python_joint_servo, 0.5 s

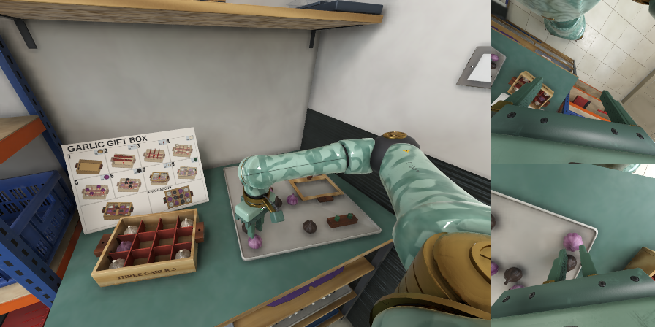R joints 96 68 -99 119 111 -95 76, 423 -317 74, 0 0 -100, -8 100 0, 24. L joints 139 41 -77 117 -95 136 -144, 310 155 417, 0 0 -100, 0 100 0, 110. Torso joints 277. Base. Head -40 32. Camera 160 -58 534, 65 -55 -53, -65 -76 0
right.servo_j([1.672, 1.186, -1.732, 2.073, 1.936, -1.661, 1.320])
right.gripper.move(0.024)
left.servo_j([2.425, 0.709, -1.346, 2.042, -1.666, 2.380, -2.514])
left.gripper.move(0.110)
torso.move(0.277)
base.move(0.000, 0.000, 0.000)
head.move(-0.701, 0.555)

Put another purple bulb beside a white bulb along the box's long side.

right.servo_j([1.620, 1.176, -1.740, 2.053, 1.870, -1.606, 1.297])
